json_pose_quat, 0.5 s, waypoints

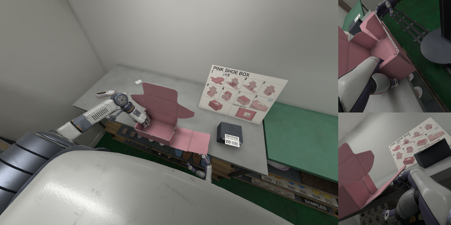R 296 -55 865, 45 88 -17, 86 -36 37, 71, tips 15 4 125, 21 90 126, 4 90 125, -13 91 122, -28 92 108. L 377 320 878, 3 9 -100, 1 100 9, 5, tips 16 -50 124, 20 -70 125, 5 -69 125, -12 -69 121, -28 -90 109. Base. Head 21 56. Camera 113 24 1532, 53 20 -82, 35 -94 0
{"right": {"position": [0.296, -0.055, 0.865], "rotation": [0.225, -0.563, -0.519, -0.603], "gripper": 0.071, "thumb": [0.015, 0.004, 0.125], "index": [0.021, 0.090, 0.126], "middle": [0.004, 0.090, 0.125], "ring": [-0.013, 0.091, 0.122], "little": [-0.028, 0.092, 0.108]}, "left": {"position": [0.377, 0.320, 0.878], "rotation": [0.013, 0.006, 0.999, 0.046], "gripper": 0.005, "thumb": [0.016, -0.050, 0.124], "index": [0.020, -0.070, 0.125], "middle": [0.005, -0.069, 0.125], "ring": [-0.012, -0.069, 0.121], "little": [-0.028, -0.090, 0.109]}, "base": [0.000, 0.000, 0.000], "head": [0.359, 0.971]}

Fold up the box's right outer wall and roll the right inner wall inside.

{"right": {"position": [0.313, -0.053, 0.902], "rotation": [0.158, -0.467, -0.669, -0.557], "index": [0.021, 0.091, 0.126]}, "left": {"position": [0.376, 0.320, 0.864], "rotation": [0.001, 0.005, 0.999, 0.049], "gripper": 0.000, "thumb": [0.018, -0.071, 0.114], "index": [0.020, -0.068, 0.124], "middle": [0.005, -0.064, 0.123], "little": [-0.027, -0.090, 0.109]}}
